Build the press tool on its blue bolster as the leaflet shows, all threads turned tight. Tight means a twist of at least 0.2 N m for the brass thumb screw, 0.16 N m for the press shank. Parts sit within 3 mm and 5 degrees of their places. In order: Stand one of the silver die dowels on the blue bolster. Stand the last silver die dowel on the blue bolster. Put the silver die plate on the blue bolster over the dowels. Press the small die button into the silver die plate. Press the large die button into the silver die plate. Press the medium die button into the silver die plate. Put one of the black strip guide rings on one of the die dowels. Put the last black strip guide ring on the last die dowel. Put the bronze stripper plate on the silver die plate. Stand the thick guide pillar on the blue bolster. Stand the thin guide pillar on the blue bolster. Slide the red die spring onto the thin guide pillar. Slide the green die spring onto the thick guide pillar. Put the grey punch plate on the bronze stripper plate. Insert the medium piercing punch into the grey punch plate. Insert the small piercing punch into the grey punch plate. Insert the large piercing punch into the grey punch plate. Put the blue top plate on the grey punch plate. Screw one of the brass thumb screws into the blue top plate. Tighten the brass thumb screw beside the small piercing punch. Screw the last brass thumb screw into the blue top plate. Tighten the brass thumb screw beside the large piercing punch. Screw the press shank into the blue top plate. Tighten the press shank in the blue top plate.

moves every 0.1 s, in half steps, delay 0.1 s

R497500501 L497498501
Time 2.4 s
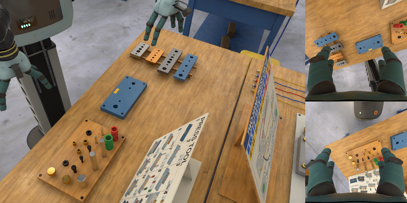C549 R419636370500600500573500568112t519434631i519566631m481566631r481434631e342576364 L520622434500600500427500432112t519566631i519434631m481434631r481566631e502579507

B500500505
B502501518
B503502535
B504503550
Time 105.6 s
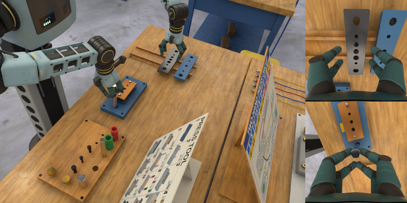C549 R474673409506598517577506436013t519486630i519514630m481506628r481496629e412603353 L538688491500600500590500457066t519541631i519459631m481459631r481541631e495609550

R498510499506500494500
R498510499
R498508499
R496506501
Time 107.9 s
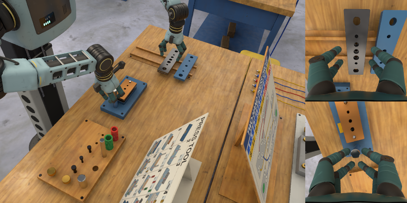C549 R475678409509598520577506437028t519478630i519522630m481514629r481486630e411606352 L538688491500600500590500457066t519541631i519459631m481459631r481541631e495609550

R495428484497500501500
R494430458495500503500m500503500
R491448428492500504500m500501500r500500499e466476489
R490470396490502505500t500501500i500498500r500501500
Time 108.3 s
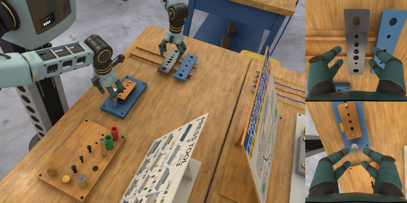C549 R474669405509598518577505437030t519477631i519523631m481522631r481478631e409603351 L538687491500600500590500457066t519541631i519459631m481459631r481541631e495609550

R486486374487502507500
R484494361485502508500
R484498355485502508500
R485500353483502507500r500499500
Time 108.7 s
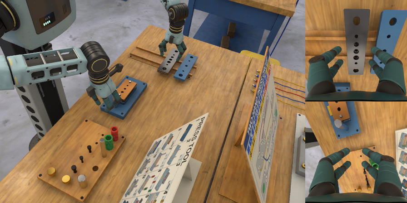C549 R473666387506599513576504436027t519478631i519522631m481522631r481479631e401601349 L538687491500600500590500457066t519541631i519459631m481459631r481541631e495609550

R485502353483502507500
R485502359483500507500e478500495
R485502372485500508500e486498498
R488500398487500507500
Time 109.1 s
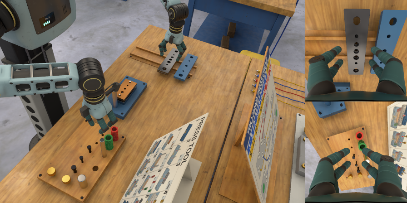C549 R471666364502600505576501435027t519478631i519521631m481522631r481478631e395603347 L538687491500600500590500457066t519541631i519459631m481459631r481541631e495609550

R491500426
R495502456493502502500
R496506478
hold
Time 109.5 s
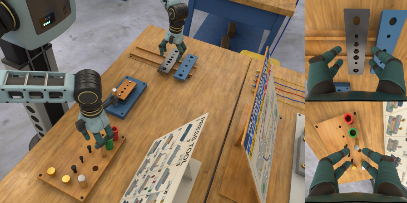C549 R470666353500600501576501435027t519478631i519521631m481522631r481478631e394602347 L538687491500600500590500457066t519541631i519459631m481459631r481541631e495609550

hold
R497502501
hold
hold
hold
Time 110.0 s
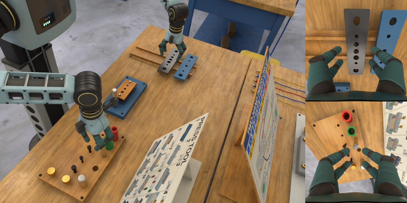C549 R470667352500600500575500434027t519478631i519521631m481522631r481478631e394603347 L538687491500600500590500457066t519541631i519459631m481459631r481541631e495609550

R497510501
R497520501
R497538501
R497550501
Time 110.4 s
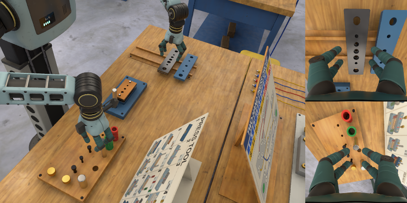C549 R470669352500600500575500434027t519478631i519521631m481522631r481478631e394603347 L538687491500600500590500457066t519541631i519459631m481459631r481541631e495609550

R497558501
R497558501
R497548501
R497536501t500506500i500494500m500495501r500506500
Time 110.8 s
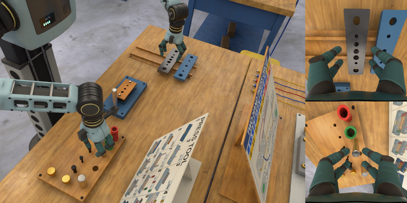C549 R470678352499600500575500434027t519478631i519521631m481522631r481478631e395606347 L538687491500600500590500457066t519541631i519459631m481459631r481541631e495609550

Rt500511500i500489500m500489501r500511500
R497510501501498498500t500503499i500497499m500498499r500503499
Rt500508497i500487496m500488496r500513496
R497500501500500500500t500503499i500496499m500496499r500503499
